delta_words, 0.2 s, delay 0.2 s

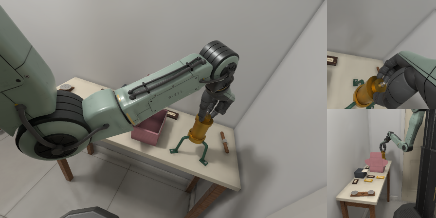R 225 333 419, 0 100 0, 78 0 63, 34, tips 18 30 148, 31 83 150, 8 84 150, -13 51 67. Base. Camera 555, 11 62 78, 98 -18 0

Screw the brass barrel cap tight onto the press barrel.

R down 1 open 10t501493500i500506500m500506500r500499506 B500500500
